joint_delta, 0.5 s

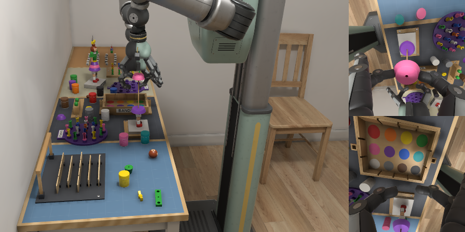R joints 101 37 -121 137 -67 -12 -7, 334 -173 113, 0 -1 -100, -98 -22 0, 30, tips 0 -25 129, 23 102 129, 0 23 131, -23 103 129. L joints 112 10 -103 128 -67 11 18, 329 -10 221, -2 -4 -100, 98 -18 -1, 36, tips 0 28 128, 23 -84 143, 0 -26 130, -23 -77 145. Torso joints 784. Base. Camera 421 1310 723, -16 -88 -44, -99 15 5

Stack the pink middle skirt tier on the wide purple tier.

Rt500500500i500500500m500500500r500500500 L493498494499502490499485t500494498i500495497m500510497r500500500 B500500500
